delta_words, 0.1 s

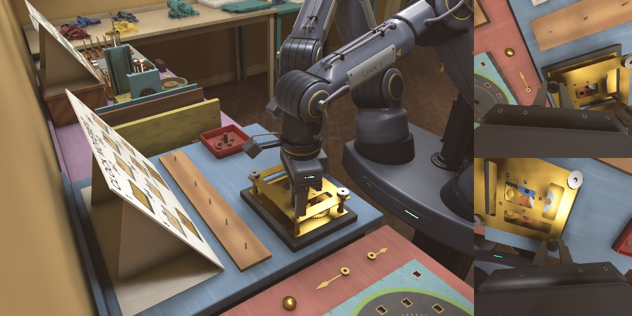R 115 460 717, 0 100 0, -79 0 61, 21. L 92 459 525, 1 100 0, -12 0 99, 21. Base. Camera 553, -3 55 83, 100 5 0

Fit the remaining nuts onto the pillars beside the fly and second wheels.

R down 9 tipaway 0 close 21 L down 8 near 1 tipaway 0 close 21 B500500500
